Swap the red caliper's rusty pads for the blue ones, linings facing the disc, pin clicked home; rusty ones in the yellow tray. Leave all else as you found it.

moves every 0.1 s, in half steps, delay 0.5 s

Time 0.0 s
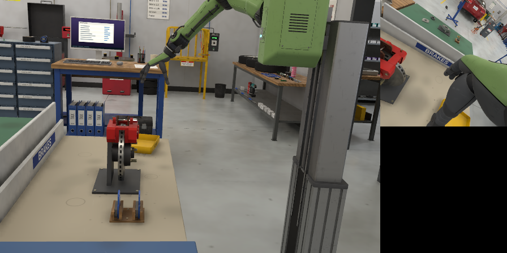C515 R463566699500600500400500500096t515488623i521606624m504606625r487607622e538468685

hold
Rm500498500
Ri498500500m500481499r500489501
Ri496500500m500456485r500458494
Ri495500500m502444462r502436467
Ri496500500m502457456r503447447
Rm502480467r502475456
Rr501495477
Rm500498493r500499493
Rm500500495r500500495
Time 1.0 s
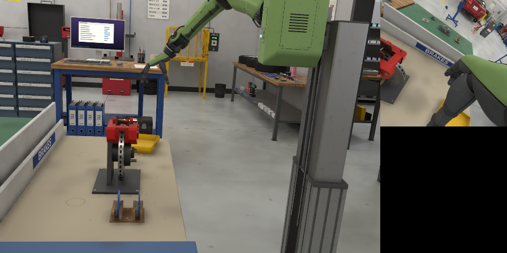C515 R463566699500600500400500500082t515488623i518606624m504563611r488565615e538468685

Rr500501496 B500500505
B500500519
R498500498 B500500538
R496500494 B500500553
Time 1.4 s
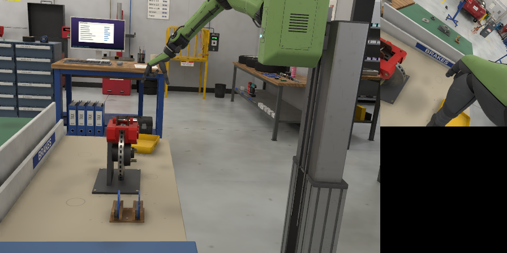C515 R463566699500600500400500500072t515488623i515605624m506543578r490539570e538468685

R494500494 B500500561
B500500563
R500498498 B500500559
B500500549
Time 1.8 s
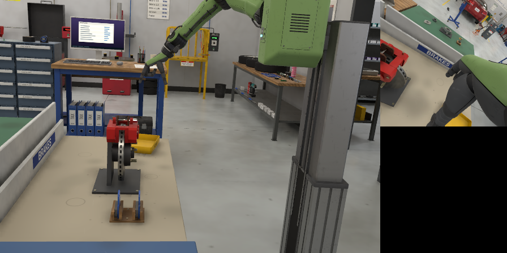C515 R457566692500600500400500495072t515488623i515605624m506544574r490540566e531468682

B500500532
R504500504 B500500514
hold
hold
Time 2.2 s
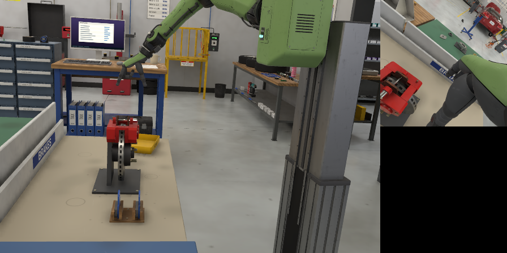C515 R435566664500600500403500476072t515488623i515605624m506544574r490540566e511468669

hold
R500500500
hold
hold
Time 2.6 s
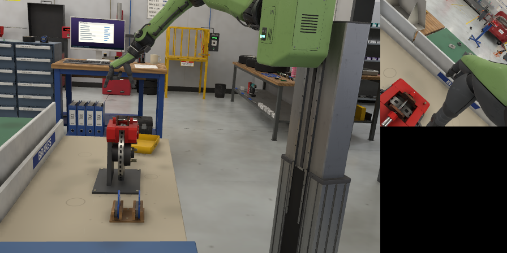C515 R430566654500600500404500470072t515488623i515605624m506544574r490540566e505468664

hold
R496494516498508508500t500503501i500492502
R491488532498518516500t500511501i500484500
R491486542498524520500t500511501i500484498
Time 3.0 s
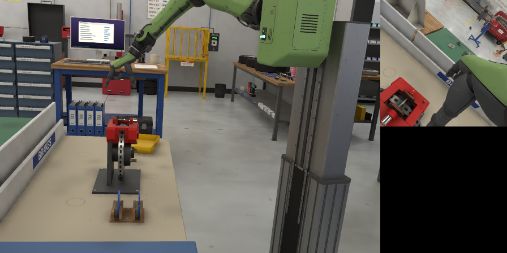C515 R430566655500600500404500471072t515488623i515605624m506544574r490540566e505468665

R491486548497528522500t500512500i500488493
R493488548495530524500t500509496i501487483
R497492546495530522500t500511490i501489485
R501494544495530522500t501513483i501490490
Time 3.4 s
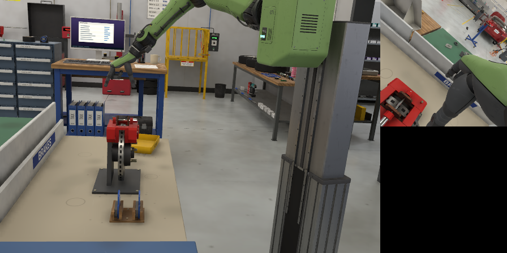C515 R429565659494600499403494477064t515491624i515597626m506544574r490540566e508469667

R503494544496532520500i501491498
R507498540494532518500t501511491i500495500
R509500536494532518500t500508498i500499500
R511502532494532516500t500507498i501493497m500500499r500500499
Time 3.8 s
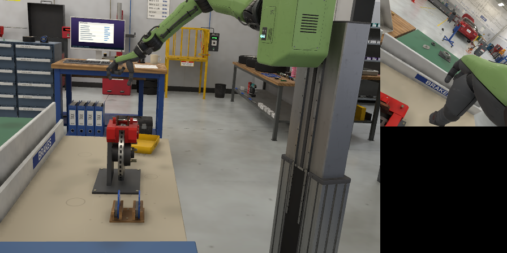C515 R427563669478597499403478499039t515506621i516578610m506544574r490540566e517475675

R513506530492534516500t500501499i500498499m501500500r500500499
R517510526492534514500t500501499i500499500r501500500
R520516520490534512500t500501500m500500501r500500501
R520518514490534512500t500506499i501494499m500500499r500500499
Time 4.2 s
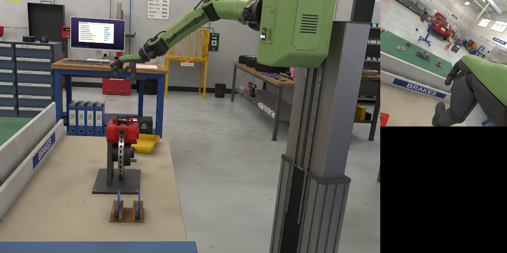C515 R427562677465594502408466520024t517518607i517570608m506544574r490540566e524481679

R522522509488534510500t501514496i502485494m500500497r500500497
R522524501488534508500t501501500i500501500m500500501r499500500
R522528493486534506500t500497501m500500501r500500501
R522530485484534504500
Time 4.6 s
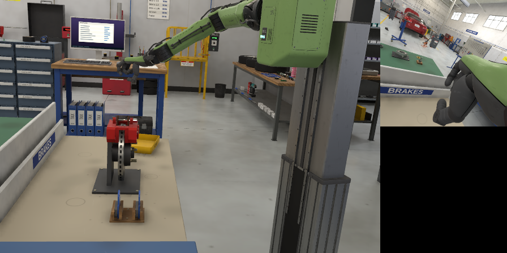C515 R430564684456589506423458547019t517523606i517569607m507544574r490540566e534495683

R523532479484534502500
R523532469482532500500
R521534456480530500500
R521534446478530497500
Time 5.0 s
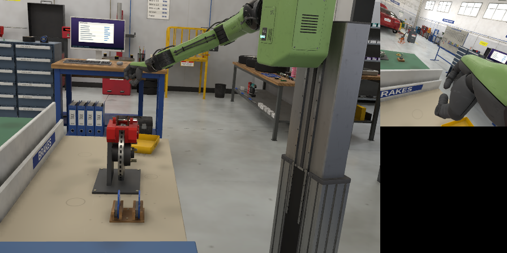C515 R435569685452587510440459569011t517528605i518565606m507543574r490540565e540511681

R521534436478530493500
R520530426476528491500
R520526416474526491500
R518522412476522489500
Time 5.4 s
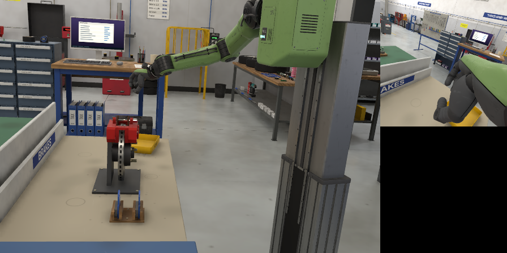C515 R440577678454588509460470587016t517525606i517569607m507543574r490540566e542527675

R516516414476518489500
R512510426480512492500
R507504444486508492500
R505502468492504496500
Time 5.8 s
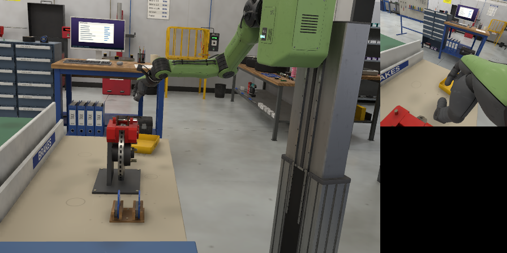C515 R445584662460592502479488597016t517525606i517569607m507543574r490540566e540543662

hold
hold
hold
R500520498498500498500
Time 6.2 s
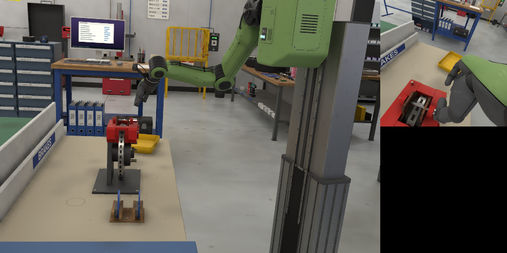C515 R448586646466594493489503599017t517525606i517569607m507543574r490540566e536552650

R500540496496500498500
R500550498494500500500
R500550500494500500500
R502546500494500500500
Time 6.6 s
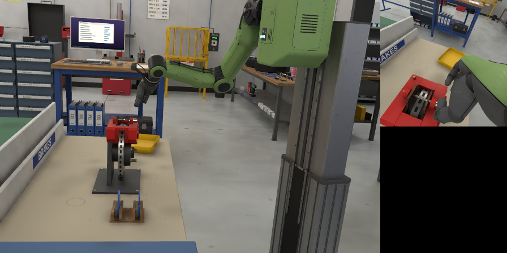C515 R448586645466594492490505599017t517525606i517569607m507543574r490540566e536552650

R502540500496500500500
R500532500496500500500
R500524498
R500514498
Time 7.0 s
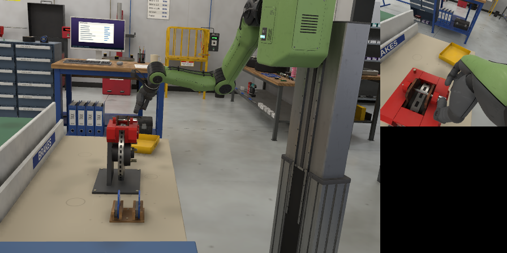C515 R448596644467594488490509599017t517525606i517569607m507543574r490540566e538555647

R502504500500500500500
hold
hold
Rt500504500i500496500
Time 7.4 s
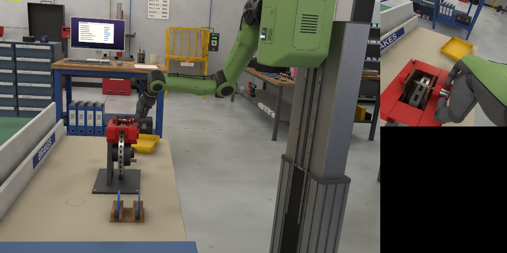C515 R448603644467593485490512599017t517525606i517569607m507543574r490540566e539556646

Rt501505500
Ri501496500
Ri501496500
Ri500496500
Rt500501500i500496500
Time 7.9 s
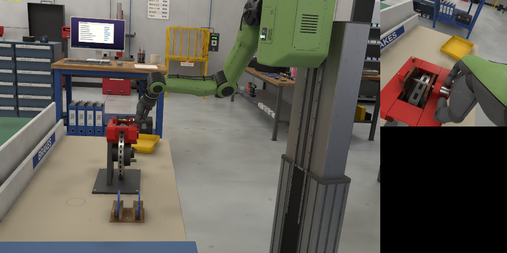C515 R449604644467593485489512599016t517525606i517569607m507543574r490540566e539556646

Rt500502500i500496500
Rt500503500i501496500
Rt500504500i501496500
Rt500501500i500499500
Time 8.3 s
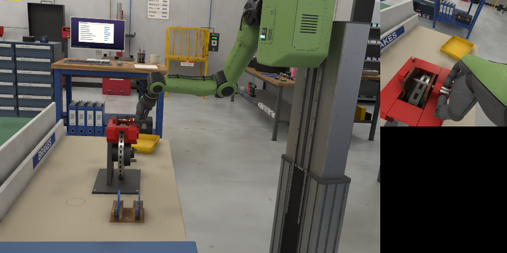C515 R448604644467593485489512599009t518530606i518564607m507543574r490540566e539556646

Rt501509495i501491495m500500499r500500499
Rt502519489i503482488m500500497r500500497
Rt504526483i506477482
R512500500t503524484m500500497r500500497
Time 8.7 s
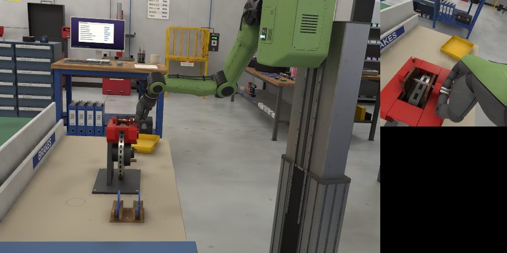C515 R448604644467593485489512599005t518532607i519560608m507543574r490540566e539556646

R524500501502500500500t503525484i505476483m500500497r500500497
R536500503m500500497
R544500505502500500500m500500497r500500497
R546500507502500500500m500500497r500501497
R544500507502500500500
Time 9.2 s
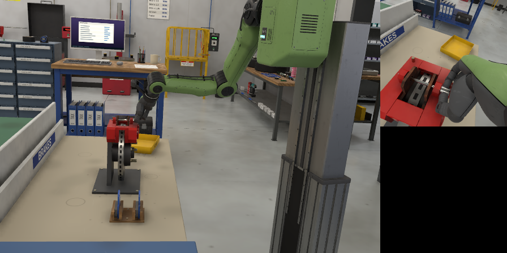C515 R449604644467593485489512599001t519535605i518558607m507543571r490540563e540556646

R542500505m500500497r500501498
R542502505502502498500
R542500505i506476481m500501498r500501498
R544500505502500500500
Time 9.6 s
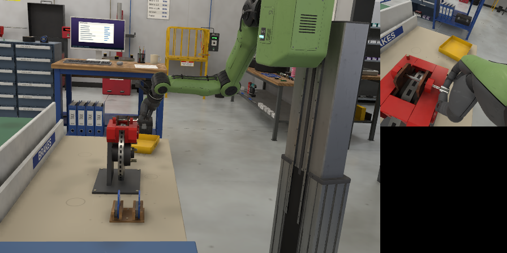C515 R454604645467593486489511599001t519535606i518559608m507544567r490541559e545555649

R540498505
R534500505
R530502503
R534500503500500500500
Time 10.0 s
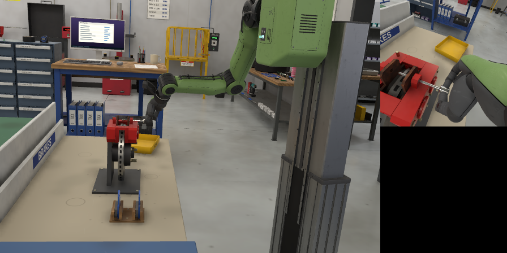C515 R462604646467594488490509599001t518535606i518559608m507544564r490542557e550554653

R538500503
R538500503500500500500
R524498503
hold
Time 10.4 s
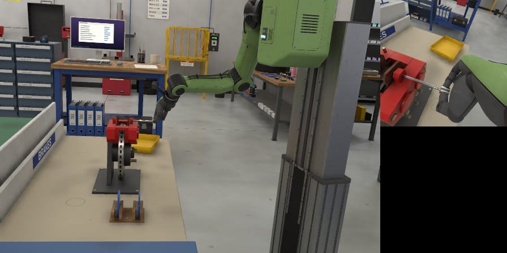C515 R470604647467594489489508599001t518535606i518559608m507544564r490542556e556551657

R498502498500500498500
R498502498
hold
hold
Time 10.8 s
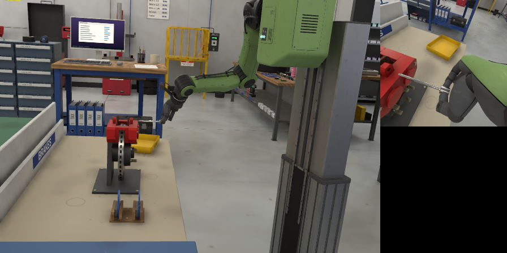C515 R477604648466593489489508599001t518535606i518559608m507544564r490542556e561548661

hold
hold
R500498500
hold
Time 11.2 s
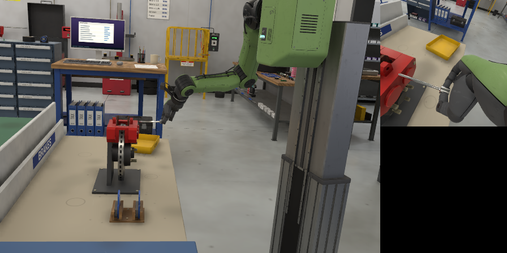C515 R476604647467594489489508599001t518535606i518559608m507544564r490542556e561548661

hold
R502500500
hold
R508492488498496502500
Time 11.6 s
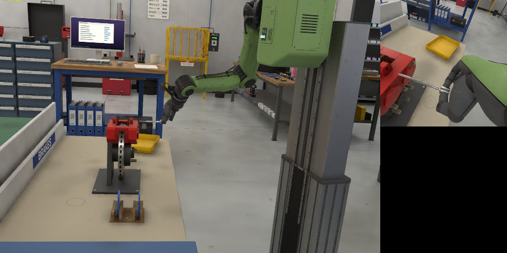C515 R477604647467594489489507599001t518535606i518559608m507544564r490542556e561548661

R523480469496486504500
R533478453492478504500
R537490443490472504500
R531508443488468502500
R523526449490466500500
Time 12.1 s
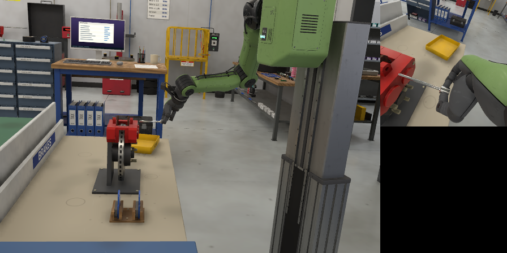C515 R477604647467594489489508599001t518535606i518559608m507544564r490542556e562548661

R511544456492466498500
R503562464494466498500
R495576468494466500500
R489586474498466502500
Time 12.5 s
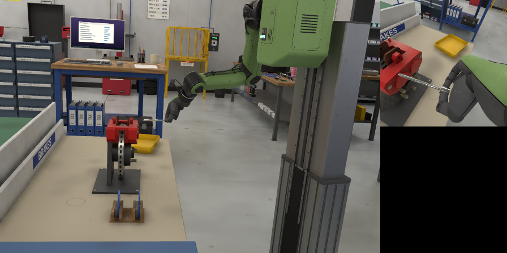C515 R484601637467592477471513595001t518535606i518559608m507544564r490542556e569545664

R484592480500466504500
R484596482502468506500
R484596482504468506500
R484596482508468508500
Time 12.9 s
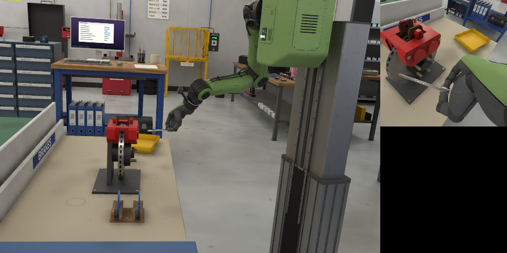C515 R486611627476591465448518584001t518535606i518559608m507544564r490542556e575550657

R484594482510470508500
R484592480510470510500
R486584482510472510500
R488574486510478510500
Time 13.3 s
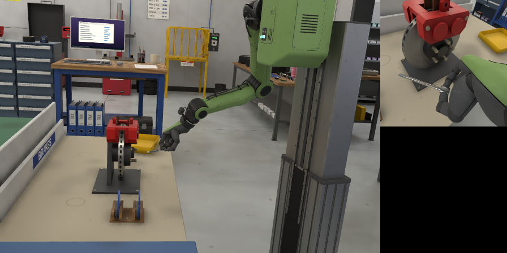C515 R483632622483590460429516568001t518535606i518559608m507544564r490542556e575559645

R490562492508484508500
R496550498
R500542502502498500500
R500536502
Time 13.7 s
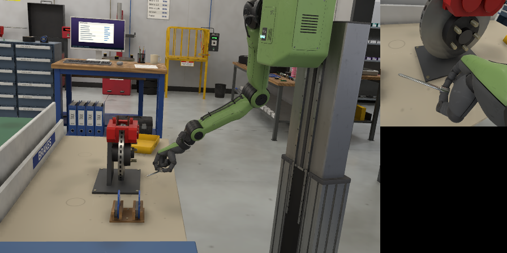C515 R480653618485592463414507551001t518535606i518559608m507544564r490542556e567566632

R500526502
R500518502
R500512502
hold
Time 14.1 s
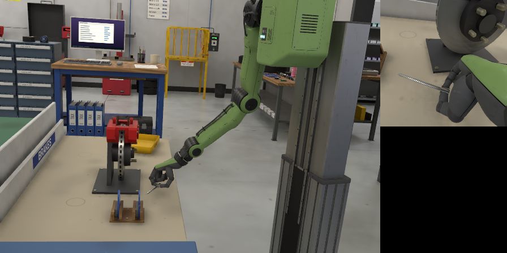C515 R479666616484593466409500542001t518535606i518559608m507544564r490542556e557568625

hold
Rt502518489i504480487m500500499r500501500
Rt501507497i502492497r500501500
Rt500499500i500501500m500500501r500499500
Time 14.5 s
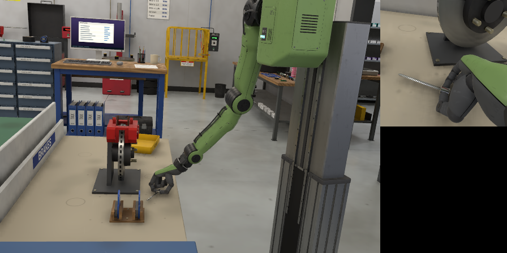C515 R478671616484593466409500542001t518535606i518559607m507544564r490542556e551568622

Rt500498500i499502500m500500501r500499500
Rt500497500i499503500
Rt500496500i499503500
Rt499489502i498510500m500499504r500499504
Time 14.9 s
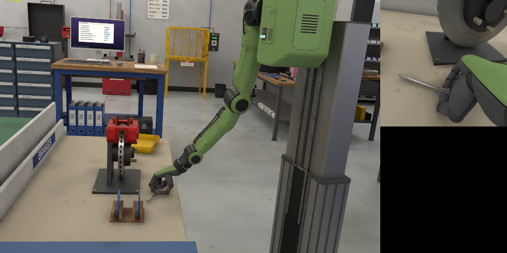C515 R478671617484593466409500542002t518535606i519558607m507545563r490543556e551568622

Rt499488502i498512500m500500506r500498506
Rt499488502i499511500m500500506r500499508
Rt499492500i500503500m500500506r500499506
R504500500t499497500m500499505r500500505
